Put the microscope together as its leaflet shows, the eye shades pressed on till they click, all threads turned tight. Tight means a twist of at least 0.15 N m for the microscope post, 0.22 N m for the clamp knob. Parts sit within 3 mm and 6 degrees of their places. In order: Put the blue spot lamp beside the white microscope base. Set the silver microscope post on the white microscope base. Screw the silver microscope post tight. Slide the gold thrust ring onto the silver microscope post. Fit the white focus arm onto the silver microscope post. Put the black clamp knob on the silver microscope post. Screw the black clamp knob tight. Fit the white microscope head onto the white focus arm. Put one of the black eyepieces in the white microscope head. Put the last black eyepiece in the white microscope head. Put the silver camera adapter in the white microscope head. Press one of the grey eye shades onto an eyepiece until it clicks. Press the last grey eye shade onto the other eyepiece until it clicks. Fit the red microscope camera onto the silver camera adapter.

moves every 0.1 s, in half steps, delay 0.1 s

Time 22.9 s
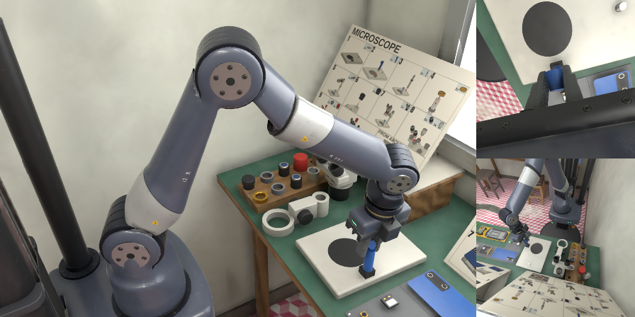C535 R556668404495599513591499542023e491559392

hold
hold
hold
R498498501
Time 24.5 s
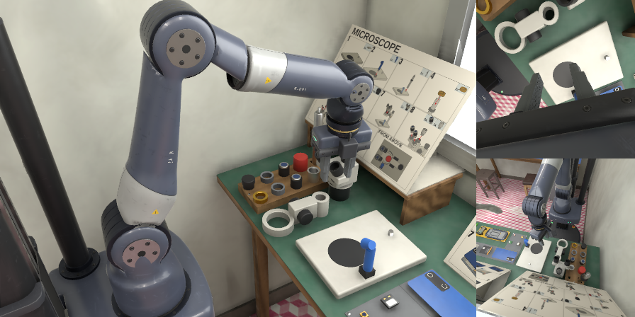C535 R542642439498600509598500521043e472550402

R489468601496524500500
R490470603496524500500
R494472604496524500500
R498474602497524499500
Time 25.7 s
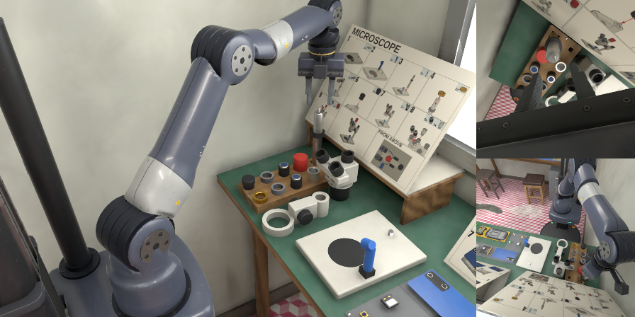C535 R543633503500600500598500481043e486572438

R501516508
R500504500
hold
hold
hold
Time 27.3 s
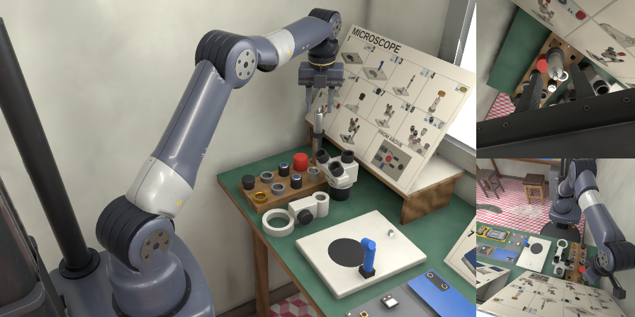C535 R543641505500600501598500481043e487575441

R499536498
R499526498
R499516496
R499508496
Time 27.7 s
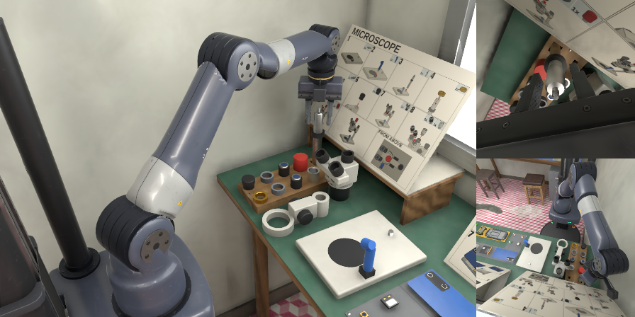C535 R543650505500600500598500481043e488576442

hold
R499498498
hold
R499498498500500500460
R499498498500500500460
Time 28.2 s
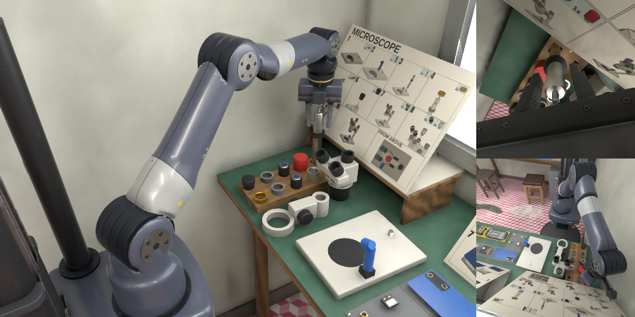C535 R543651505500600500598500481043e488576442

R499498498500500500460
R499498496500500500467
R499498496
hold
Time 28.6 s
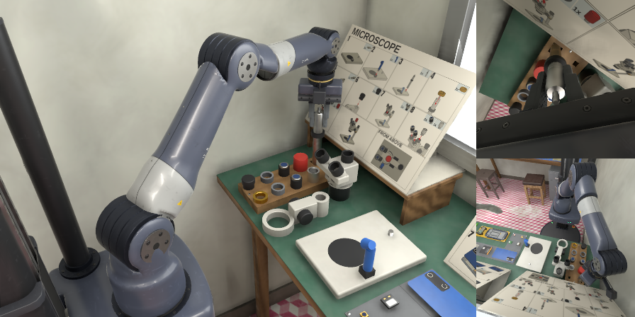C535 R543651505500600500598500481025e488577442

R499496498
R499484498
R499470496
R499456496
R500444496
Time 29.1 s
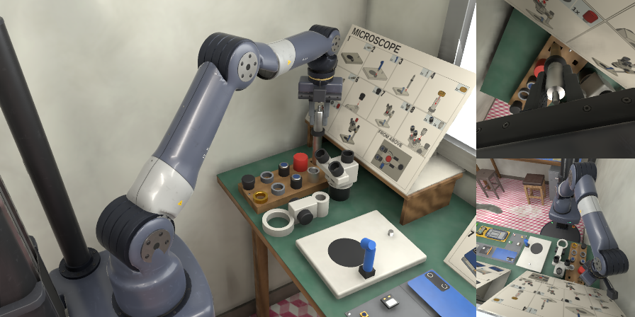C535 R543649505500600500598500481025e488576442

R503434490
R506422483
R514414466502494499500
R521412451502486499500
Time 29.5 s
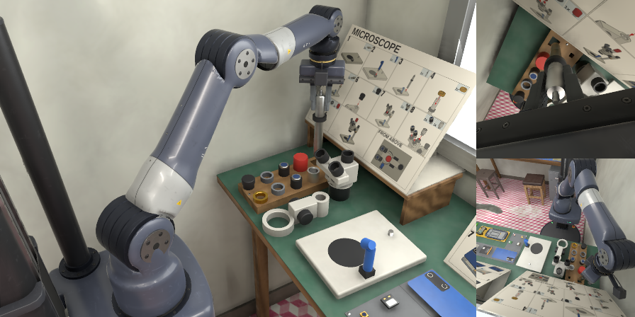C535 R544636503500600500598500481025e487574440

R526420436500482500500
R530432425500482500500
R534446417500480500500
R537456410500476500500
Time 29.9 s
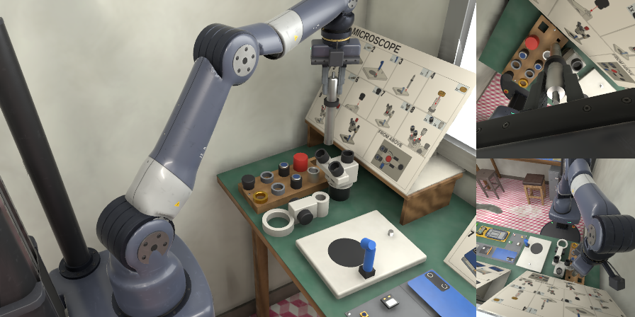C535 R550619491500600501600500493025e488569432

R538470407500474500500
R539482404500474500500
R538496403499474498500
R538508403499474498500
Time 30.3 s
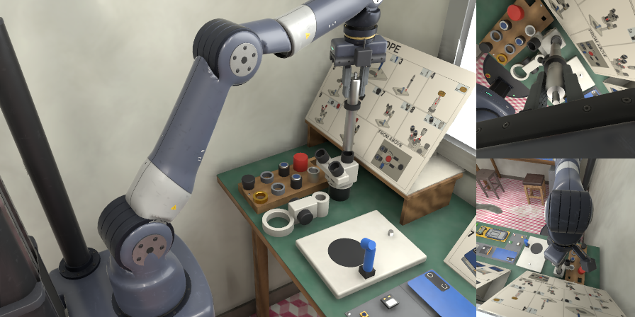C535 R558613471500600501599500512025e489564422

R538518407500476500500
R539528409500478500500
R536540412500478500500
R531548416500480500500
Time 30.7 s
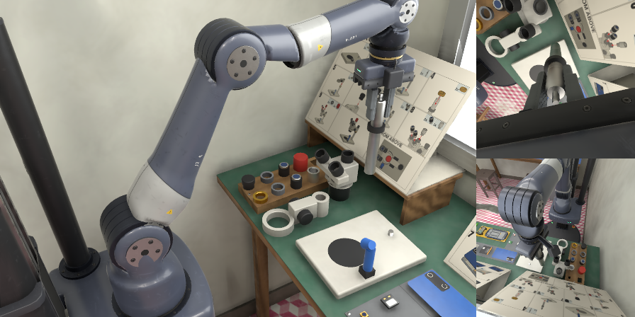C535 R567618450501600501595499530025e490562413

R528558424498482501500
R526562436498486501500
R519558451500492500500
R512550465
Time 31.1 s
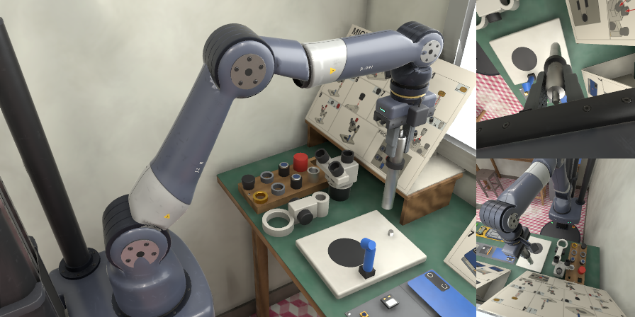C535 R574631434500600501590500543025e494563407

R503538481
R501526493
R499512498
hold
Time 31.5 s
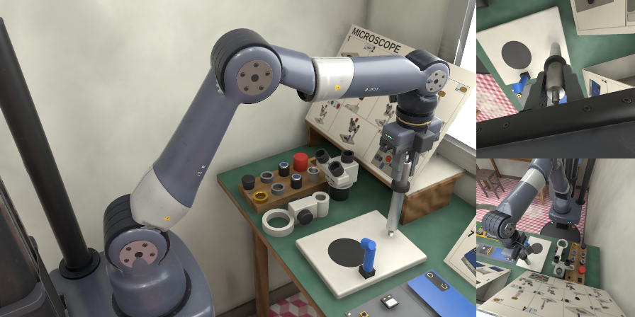C535 R577640429500600501590499544025e496564405

hold
hold
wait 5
R498498501499498498500
R496502501
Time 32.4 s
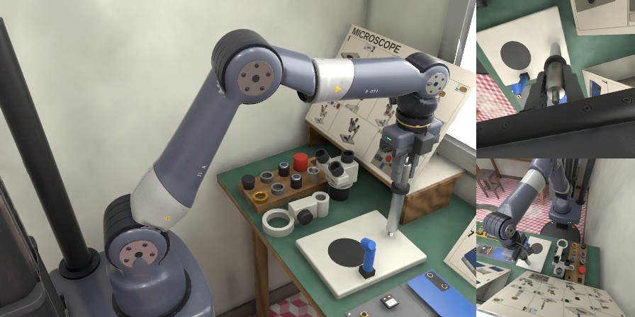C535 R577641429500600501590499544025e497564406

R496506501
R497508499
R497506499
R497504499
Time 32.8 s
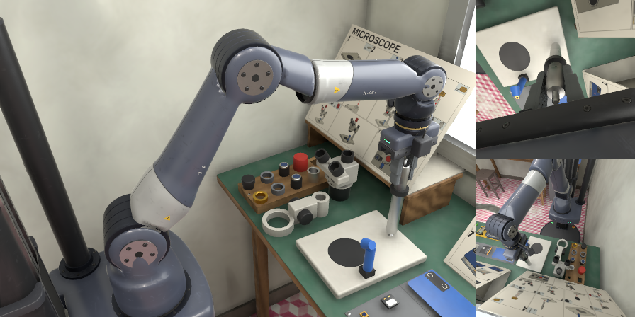C535 R576643430501600500589499545025e496564406

R497502499
R499502498
R497496499
hold
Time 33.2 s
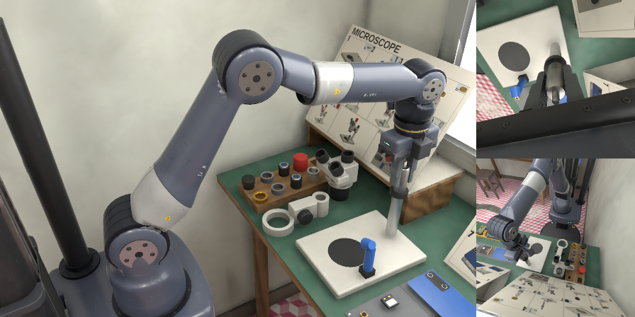C535 R576644430501600500590499545025e497564406

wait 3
R497496499500544500500
R497496499500586500500
R497496499502602499500
R497496499502602499500
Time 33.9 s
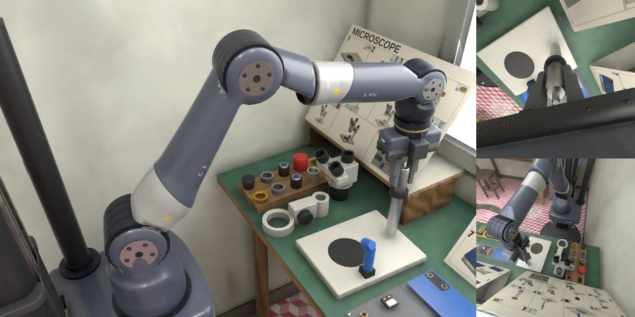C535 R576644430501600500599499514025e497564406

R497498499501602497500
R497498499501604497500
R497498499501604497500
R497498499501600497500
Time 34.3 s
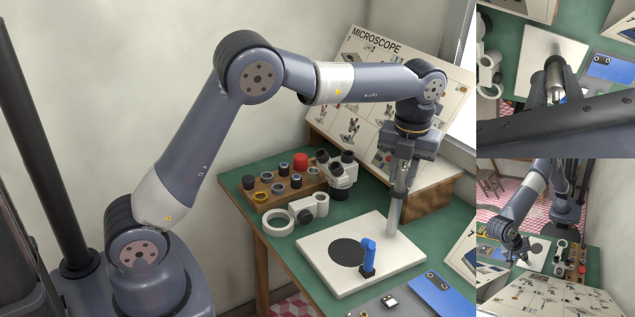C535 R577644430500600500581500441025e497565406

R496498500501576497500
R496498500501548497500
R496498500499536498500
R496498500499534498500
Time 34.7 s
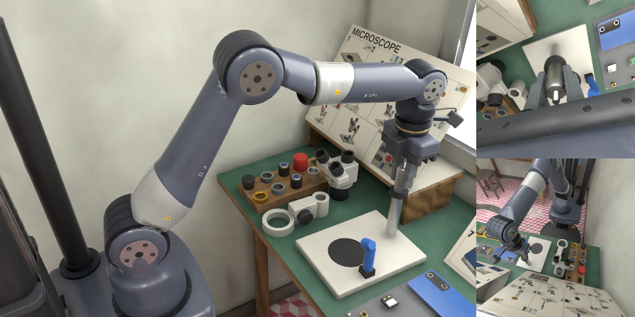C535 R577644430501600500536500407025e497564406

R496498500500534500500
R496498500500540500500
R496498500500564500500
R496498500499588498500
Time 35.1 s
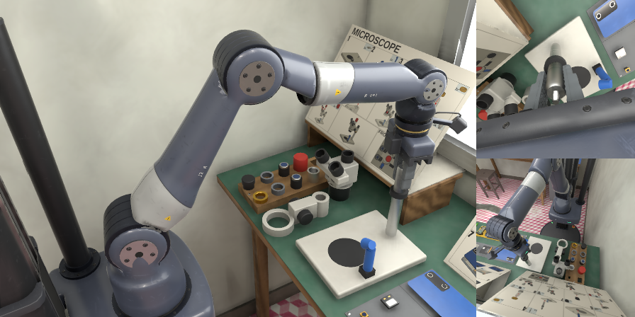C535 R577644430501600500509500400025e497565406

R496498500501600497500
R496498501501600497500
R496498501502574499500
R496498501502548499500
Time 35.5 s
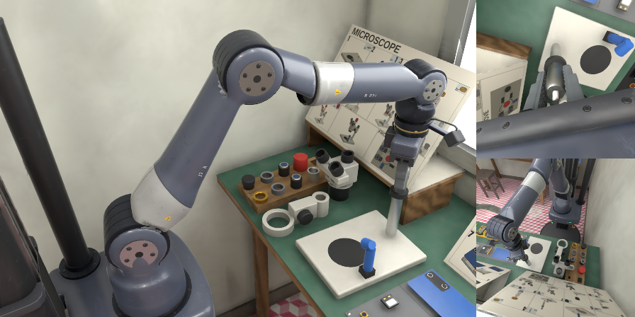C535 R577644429501600500443501418025e497564406

R496498501502536499500
R496498501502534499500
R496498501502534499500
R496498501502540499500
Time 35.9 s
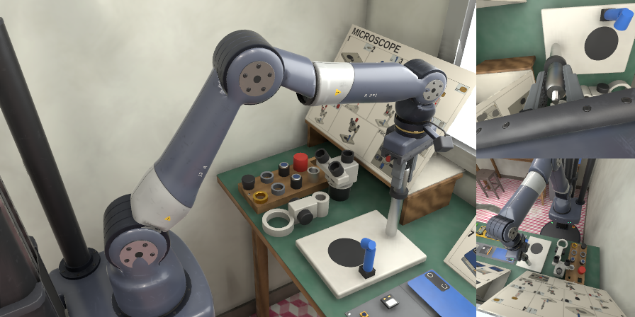C535 R577644429501600500420501440025e497565406

R496498501502564499500
R496498501501588497500
R496498501501602497500
R496498501501604497500
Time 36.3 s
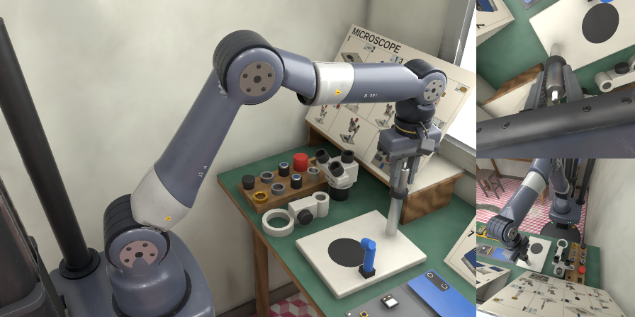C535 R576644429500600500401500483025e497565406

R497498503501602497500
R499498503501602497500
R499498503501604497500
R498498501501598497500
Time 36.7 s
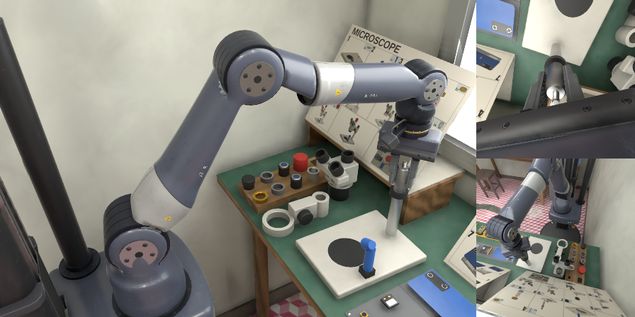C535 R576644429500600500418500557025e497565406

R498498501501562497500
hold
hold
hold
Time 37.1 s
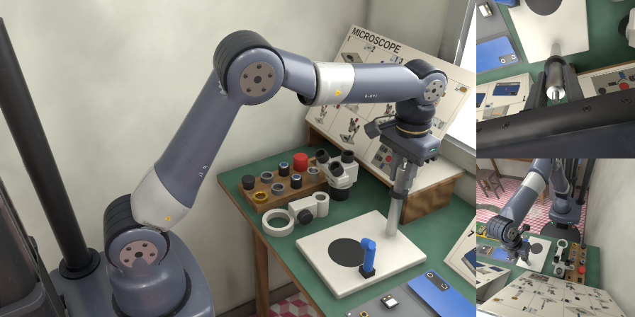C535 R576644429500600500452500588025e497565406

R497496499500500500500
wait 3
R497498499500500500510
R497498499500500500509
hold
hold
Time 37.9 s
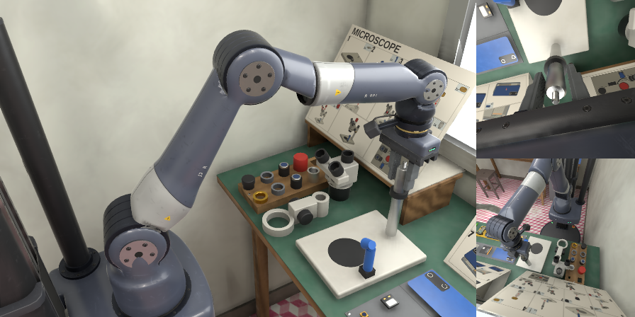C535 R576644429500600500452500588034e497565406

R500500500499484498500
R500500500499444498500
R498500501499410498500
R500500500500398500500
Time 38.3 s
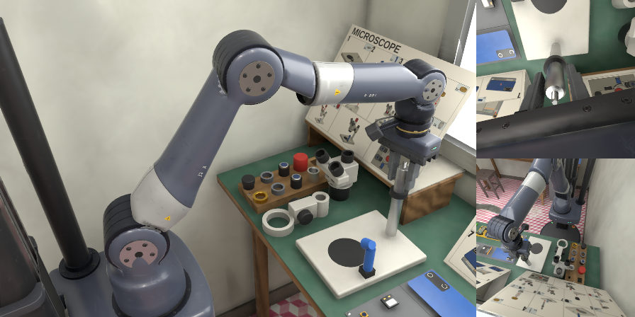C535 R576644430501600500437500577034e497565406

R499498498500396500500
R499498498500398500500
R497498499500398500500
R498500501500398500500
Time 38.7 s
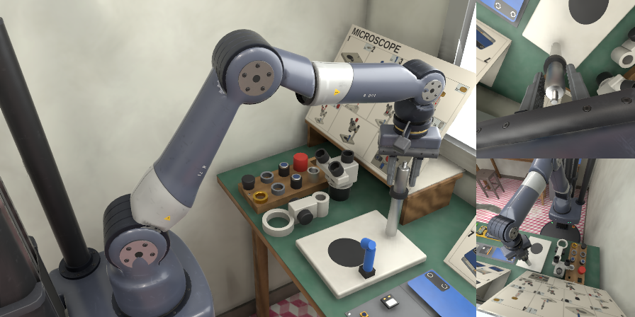C535 R576645430501600500401501511034e497564406

R500498500500398500500
R499498498498396501500
R499498498498396501500
R497498499500396500500
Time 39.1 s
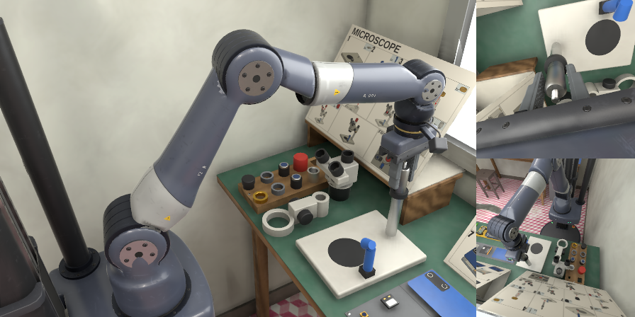C535 R576645430501600500421501438034e497564406

R497498499500398500500
R499498498498396501500
R500500500498396501500
R497500499500398500500
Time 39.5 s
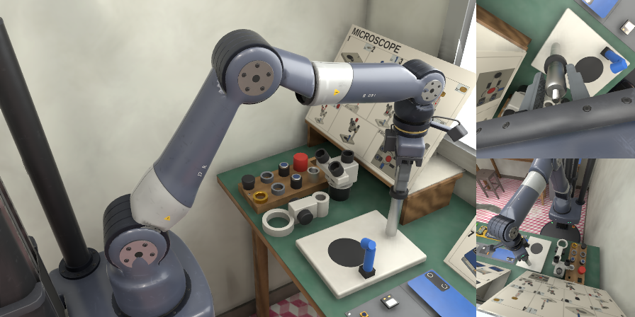C535 R576645430501600500488500401034e497564406

R497498499500396500500
R499498498498398501500
R499498498498398501500
R497498499500396500500
